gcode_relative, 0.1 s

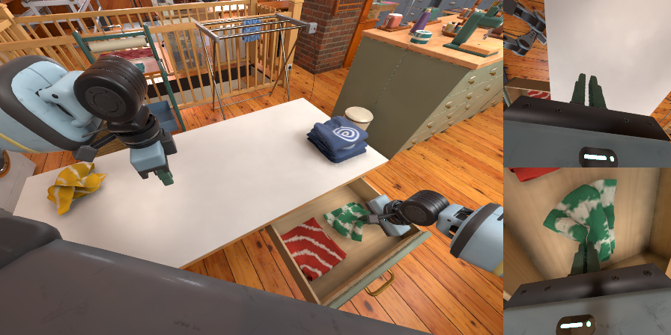R 518 -317 724, 22 19 -96, 75 60 30, 3. L 383 260 989, -1 2 -100, 81 59 0, 8. Base. Head 12 50. Camera 184 16 1318, 63 13 -77, 21 -98 0

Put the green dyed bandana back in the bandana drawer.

T1 G91 G1 X-3.5 Y-2.7 Z-0.2 A-1.1 B0.8 C0.0 S0.4
T2 G91 G1 X0.0 Y0.0 Z0.0 A0.0 B0.0 C0.0 S9.1
